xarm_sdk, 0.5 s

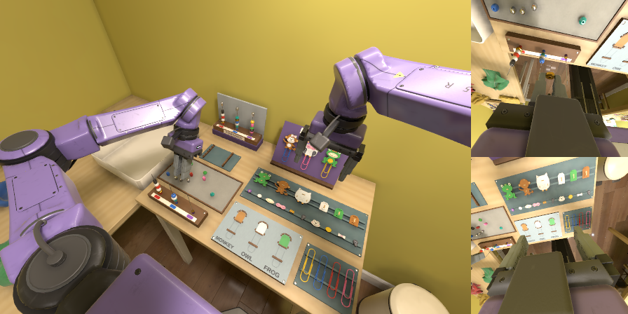R 487 39 286, 0 0 -100, 0 -100 0, 94. L 363 392 152, -42 -1 -91, 2 -100 0, 17. Base. Camera 117 43 653, 57 36 -74, 53 -85 0
right.set_servo_cartesian([487.5, 38.9, 286.4, -180.0, 0.0, -0.1])
right.set_gripper_position(850)
left.set_servo_cartesian([363.4, 391.9, 151.9, 179.7, 24.5, 1.1])
left.set_gripper_position(157)
base.move(0.0, 0.0, 0.0)

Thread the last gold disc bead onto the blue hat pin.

right.set_servo_cartesian([487.6, 38.6, 286.4, -180.0, 0.0, -0.1])
left.set_servo_cartesian([331.9, 414.5, 149.7, 179.9, 24.9, 1.1])
left.set_gripper_position(123)
base.move(-0.1, 0.0, 0.0)
